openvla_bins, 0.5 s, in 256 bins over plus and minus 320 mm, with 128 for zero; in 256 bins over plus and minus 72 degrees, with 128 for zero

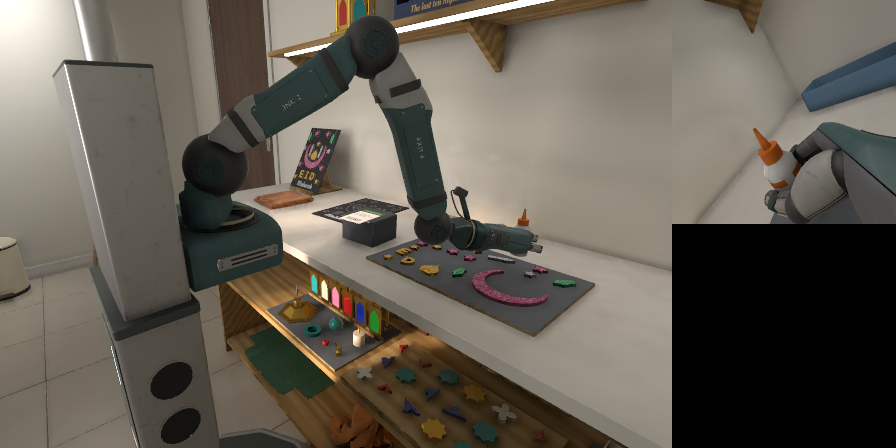R 422 36 798, 68 10 72, 69 22 -69, 8, tips 15 32 123, 20 55 125, 4 55 125. Base. Camera 379, -2 -95 -32

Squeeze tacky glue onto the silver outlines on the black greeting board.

126 113 129 122 124 126 0 128 128 128 128 128 128 128 128 128 128 128 128
